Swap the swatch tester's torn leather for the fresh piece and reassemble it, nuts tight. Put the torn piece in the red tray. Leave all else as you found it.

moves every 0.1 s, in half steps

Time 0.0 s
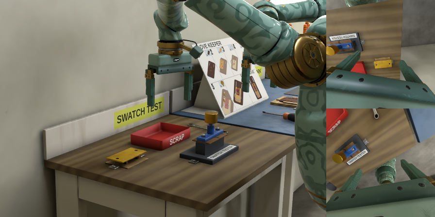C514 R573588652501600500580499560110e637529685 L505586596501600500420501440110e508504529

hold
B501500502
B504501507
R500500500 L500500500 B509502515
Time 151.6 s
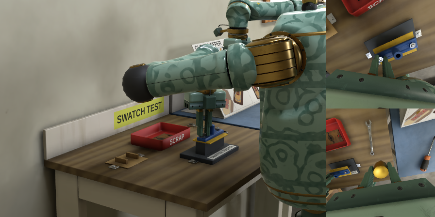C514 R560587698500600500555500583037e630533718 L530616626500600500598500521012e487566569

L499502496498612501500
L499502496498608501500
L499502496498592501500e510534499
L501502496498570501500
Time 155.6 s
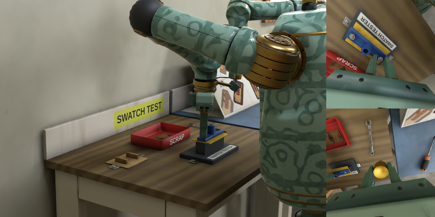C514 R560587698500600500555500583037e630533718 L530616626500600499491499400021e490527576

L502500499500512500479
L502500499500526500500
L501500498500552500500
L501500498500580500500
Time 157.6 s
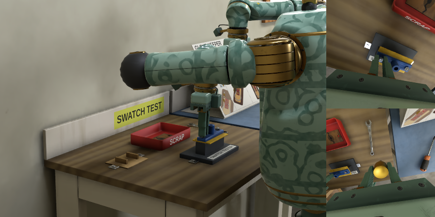C514 R560587698500600500555500583037e630533718 L530616627500600500548500588012e485559570

L501500496498614501500
L501500496498616501500e507540496
L501502496498614501500
L501502496498614501500
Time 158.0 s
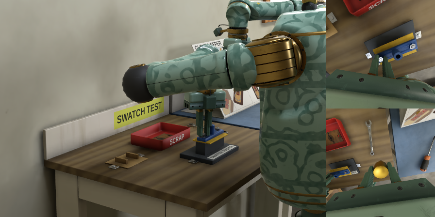C514 R560587698500600500555500583037e630533718 L530616627500600500597500523012e487566569

L501502496498614501500
L501502496498610501500e510536499
L501502496498594501500
L500502494498572501500
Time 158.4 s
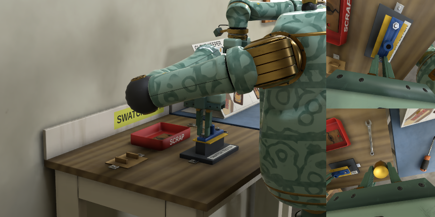C514 R560587698500600500555500583037e630533718 L530616627500600500588500452012e488573568

L500502494498542501500
hold
hold
hold
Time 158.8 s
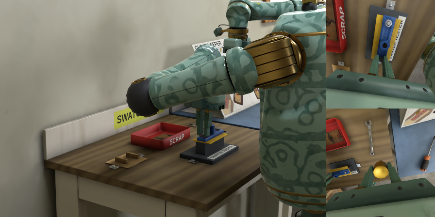C514 R560587698500600500555500583037e630533718 L530616627500600500581500442012e489575568

L499502496498490501510
L499502496498474501509
L501500496498446501500
L502498499500420500500e492476502
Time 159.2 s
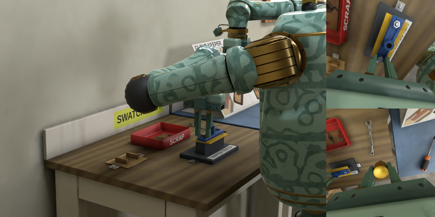C514 R560587698500600500555500584037e630533718 L530617626500600499594500466021e488573568

L502498499500400500500
L500498500501390502500
L500498500502386501500e492466502
L502498499502384499500
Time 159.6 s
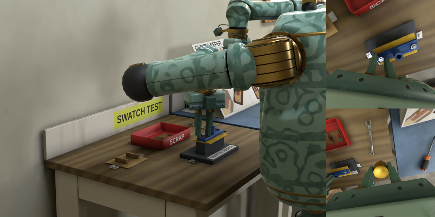C514 R560587698500600500555500583037e630533718 L530617626500600500590500543021e486566569

L501498498502388499500
L499498498500386500500
L500498500500386500500e495468506
L502498499500386500500
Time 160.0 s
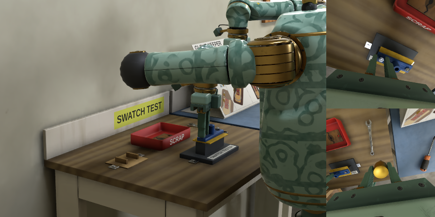C514 R560587698500600500555500583037e630533718 L530617626500600499529501596021e485558570

L502498499502388499500
L502498499502386499500
L502498499500386500500
L500498500500388500500e502470506
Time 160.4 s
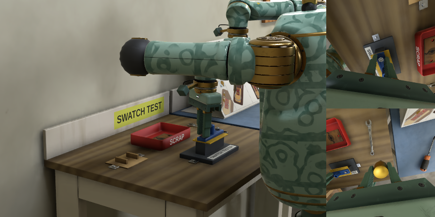C514 R560587698500600500555500583037e630533718 L530616626500600499449500586021e485551571

L500500500500386500500
L499500498502386499500
L501498498502386499500
L502498499500386500500
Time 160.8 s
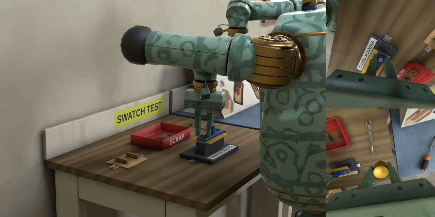C514 R560587698500600500555500583037e630533718 L530617626500600500402500521021e486544572

L502498499500386500500e507468508
L500498500502384499500
L500498500502386499500
L499500498500388500500
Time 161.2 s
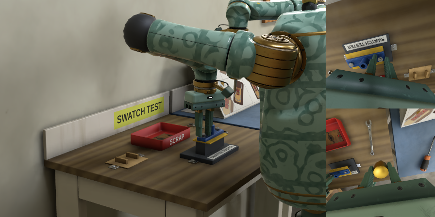C514 R560587698500600500555500583037e630533718 L530616626500600500419500442021e487537573

L502498499500388500500
L502498499502388499500
L502498499502406499500
L501500498500428500500e505482503
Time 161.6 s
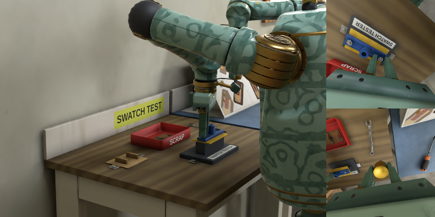C514 R560587698500600500555500583037e630533718 L530616626500600500479500402021e490529576

L499500498500460500500
L500498500
hold
L502498499500500500500
hold
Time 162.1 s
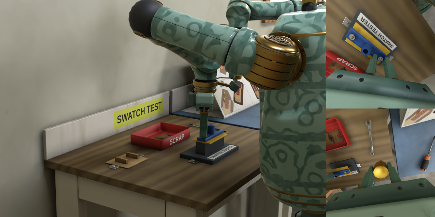C514 R560587698500600500555500583037e630533718 L530616626500600499491499400021e490528576

L502500499500502500479
L501500498500510500500
L501500498500524500500
L499500498500552500500
